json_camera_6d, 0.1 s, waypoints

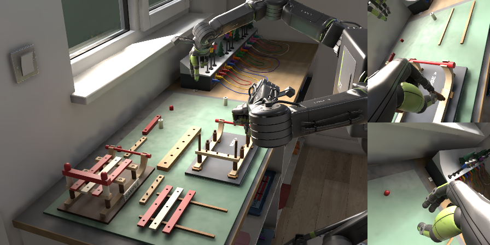R 47 -186 1620, 2 89 46, -13 -45 88, 28, tips 15 25 125, 24 68 126, 6 68 125, -10 40 66, -21 39 60. L 218 31 1392, 2 87 49, 38 45 -81, 0, tips 15 -38 124, 16 -56 126, 6 -45 63, -10 -43 56, -22 -42 51. Base. Camera 763, -2 -89 -46
{"right": {"position": [0.047, -0.186, 1.620], "rotation": [-0.991, 0.078, -0.108, -0.131, -0.450, 0.883], "gripper": 0.028, "thumb": [0.015, 0.025, 0.125], "index": [0.024, 0.068, 0.126], "middle": [0.006, 0.068, 0.125], "ring": [-0.010, 0.040, 0.066], "little": [-0.021, 0.039, 0.060]}, "left": {"position": [0.218, 0.031, 1.392], "rotation": [0.925, -0.201, 0.322, 0.379, 0.452, -0.807], "gripper": 0.000, "thumb": [0.015, -0.038, 0.124], "index": [0.016, -0.056, 0.126], "middle": [0.006, -0.045, 0.063], "ring": [-0.010, -0.043, 0.056], "little": [-0.022, -0.042, 0.051]}, "base": [0.000, 0.000, 0.000]}

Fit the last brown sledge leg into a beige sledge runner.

{"right": {"position": [0.047, -0.186, 1.620], "rotation": [-0.992, 0.069, -0.102, -0.123, -0.456, 0.882], "gripper": 0.028, "thumb": [0.015, 0.025, 0.125], "index": [0.024, 0.068, 0.126], "middle": [0.006, 0.068, 0.125], "ring": [-0.010, 0.040, 0.066], "little": [-0.021, 0.039, 0.060]}, "left": {"position": [0.219, 0.034, 1.392], "rotation": [0.925, -0.211, 0.317, 0.380, 0.470, -0.797], "gripper": 0.000, "thumb": [0.017, -0.051, 0.120], "index": [0.018, -0.043, 0.121], "middle": [0.006, -0.045, 0.062], "ring": [-0.010, -0.043, 0.056], "little": [-0.021, -0.041, 0.051]}, "base": [0.000, 0.001, 0.001]}
